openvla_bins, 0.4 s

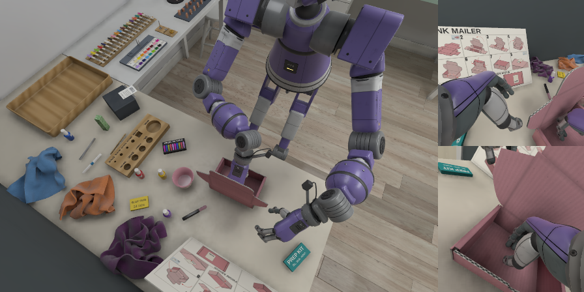R 79 156 941, 5 43 90, -42 83 -37, 20, tips 15 29 125, 24 64 126, 6 66 125, -10 41 66. L 152 239 764, -45 9 89, 60 -71 38, 56, tips 15 -11 125, 23 -83 125, 7 -82 125, -10 -40 66. Base. Camera 1700, -2 -48 -88

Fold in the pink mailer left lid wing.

128 128 128 128 128 128 77 128 128 128 128 128 128 128 128 128 128 128 128 107 118 145 147 112 146 125 128 122 128 128 131 128 128 131 128 128 128 126 128 128 128
